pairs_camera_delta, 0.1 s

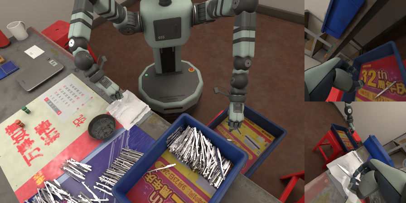R -152 -16 807, 12 59 80, 80 42 -43, 0, tips 15 31 90, 16 46 91, 6 37 55, -9 35 49. L 339 110 811, 7 75 66, 18 -66 73, 10, tips 12 -24 104, 13 -55 105, 6 -37 62, -8 -34 56. Camera 1348, -12 -59 -80

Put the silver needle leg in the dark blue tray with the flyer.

R: position x=+5 y=-21 z=-27 rotation rx=+3.8 ry=+2.5 rz=+4.5 thumb thumb_x=+0 thumb_y=+2 thumb_z=-1 index index_x=+0 index_y=-2 index_z=-1 middle middle_x=+0 middle_y=+0 middle_z=+2 ring ring_x=+0 ring_y=+0 ring_z=+1 | L: position x=-32 y=-24 z=-10 rotation rx=-2.7 ry=+0.5 rz=+2.5 grip=+1 thumb thumb_x=+0 thumb_y=+0 thumb_z=+0 index index_x=-1 index_y=+0 index_z=+0 middle middle_x=+0 middle_y=+0 middle_z=+0 ring ring_x=+0 ring_y=+0 ring_z=+0
